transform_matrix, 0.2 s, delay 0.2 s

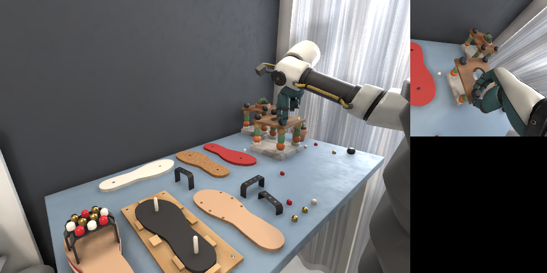R 476 -375 145, 0 0 -100, 60 -80 0, 18, tips 14 30 124, 24 63 125, 5 62 125, -9 40 58, -21 40 53. Base. Camera 129 296 346, 70 -63 -33, -68 -73 -4
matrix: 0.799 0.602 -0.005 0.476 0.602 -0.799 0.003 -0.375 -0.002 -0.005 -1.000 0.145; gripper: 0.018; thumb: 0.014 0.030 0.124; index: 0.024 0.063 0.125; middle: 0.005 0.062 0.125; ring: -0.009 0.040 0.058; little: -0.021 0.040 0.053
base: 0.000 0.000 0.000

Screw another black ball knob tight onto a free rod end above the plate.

matrix: 0.992 0.128 0.001 0.478 0.128 -0.992 0.001 -0.374 0.001 -0.001 -1.000 0.145; gripper: 0.001; thumb: 0.019 0.060 0.112; index: 0.022 0.048 0.120; middle: 0.005 0.048 0.119; ring: -0.010 0.042 0.056; little: -0.021 0.041 0.051
